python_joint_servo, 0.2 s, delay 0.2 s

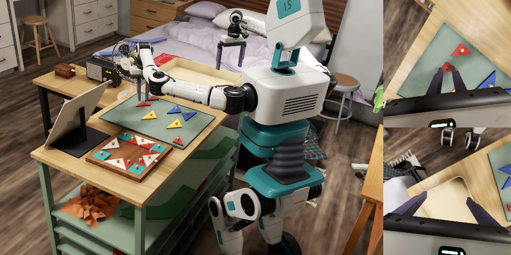R joints 107 11 -87 60 -79 104 -129, 544 -70 962, 0 0 -100, 0 100 0, 128. L joints 88 46 -78 59 -97 98 3, 577 404 830, 0 0 -100, -16 -99 0, 27. Torso joints 229. Base. Camera -965 1003 1687, 74 -43 -52, -46 -89 8
right.servo_j([1.867, 0.195, -1.515, 1.045, -1.372, 1.812, -2.259])
right.gripper.move(0.128)
left.servo_j([1.530, 0.795, -1.356, 1.024, -1.695, 1.711, 0.057])
left.gripper.move(0.027)
torso.move(0.229)
base.move(0.000, 0.000, 0.000)

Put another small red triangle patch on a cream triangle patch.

left.servo_j([1.491, 0.800, -1.362, 1.031, -1.699, 1.670, 0.059])
left.gripper.move(0.000)
